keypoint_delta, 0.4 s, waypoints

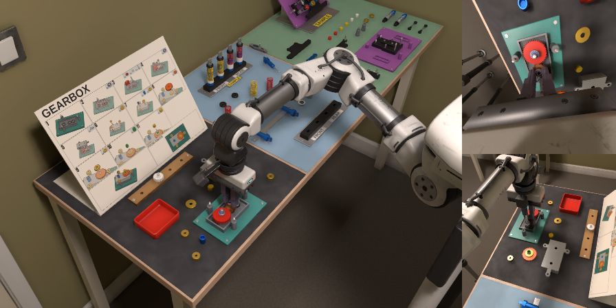R -2 896 747, 0 100 0, -79 0 62, 14. Camera 952, 0 70 71, 100 0 0

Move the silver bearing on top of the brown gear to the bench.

R468499525495499504503499497
